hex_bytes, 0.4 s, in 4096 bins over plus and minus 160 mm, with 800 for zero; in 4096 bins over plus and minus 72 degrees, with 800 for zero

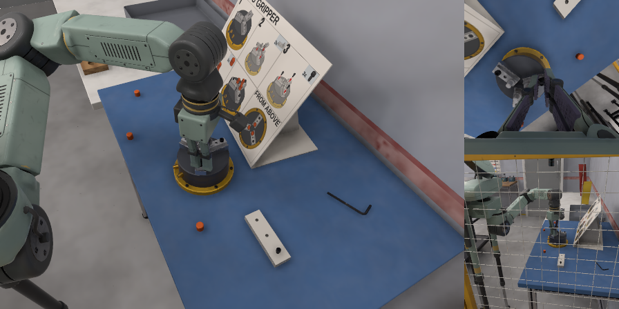R -42 498 422, 0 100 0, -31 0 -95, 9. Camera 601, 3 75 66, 100 -4 0

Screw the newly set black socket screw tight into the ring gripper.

7E28398028097FDDAFF28
